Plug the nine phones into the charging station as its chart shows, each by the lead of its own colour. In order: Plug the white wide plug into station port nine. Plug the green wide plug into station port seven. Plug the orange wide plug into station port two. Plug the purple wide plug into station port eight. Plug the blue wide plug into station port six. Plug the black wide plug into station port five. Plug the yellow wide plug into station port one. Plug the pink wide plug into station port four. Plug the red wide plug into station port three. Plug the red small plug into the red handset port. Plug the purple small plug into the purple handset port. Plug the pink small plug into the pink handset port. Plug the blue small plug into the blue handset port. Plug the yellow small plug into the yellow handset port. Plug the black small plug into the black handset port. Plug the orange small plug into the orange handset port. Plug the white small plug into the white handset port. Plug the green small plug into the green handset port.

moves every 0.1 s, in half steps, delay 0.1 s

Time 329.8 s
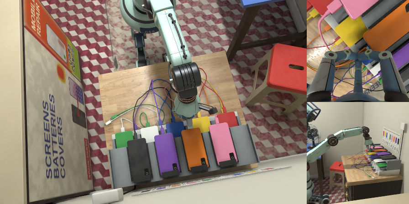C574 R517731295506595471417489445000t500492633i507503631m494505634e494692395

R502500494
R500500493
hold
R500500497
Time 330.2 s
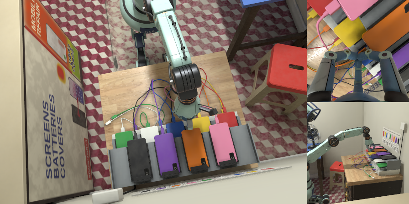C574 R517731294506596471417489445000t500492633i507503631m494505634e494694394

Rt500507495i495498496m509493492
Rt500508495i494497496m510493492
hold
hold
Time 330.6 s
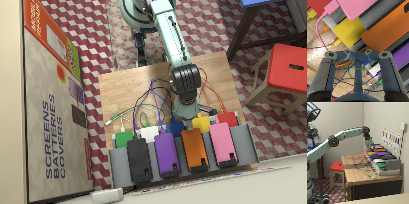C574 R517731294506595471417489445000t500492633i507503631m494505634e494694394

R501502496t500508494
R500502493i493497495
R501502491
R503502490
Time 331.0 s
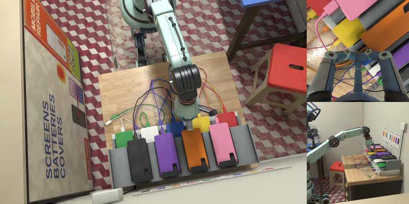C574 R517731293506596471417489445000t500492633i507503631m493505634e494696392

R502502487
R503504485
R502504487
R501504488
